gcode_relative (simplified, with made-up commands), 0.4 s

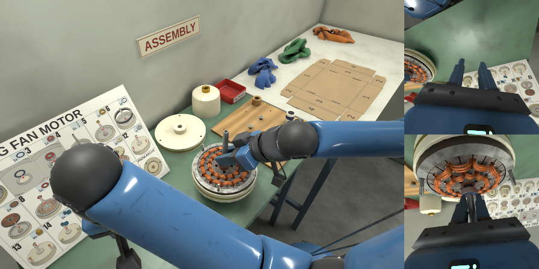R 453 51 123, 70 14 -70, -18 98 1, 22. L 437 339 178, 13 -7 -99, 50 87 0, 34. Base. Camera 199 372 618, 51 -49 -71, -72 -70 -3

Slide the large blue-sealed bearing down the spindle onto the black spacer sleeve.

T1 G91 G1 X0.5 Y1.6 Z5.8 A0.2 B-0.7 C0.2 S21.5
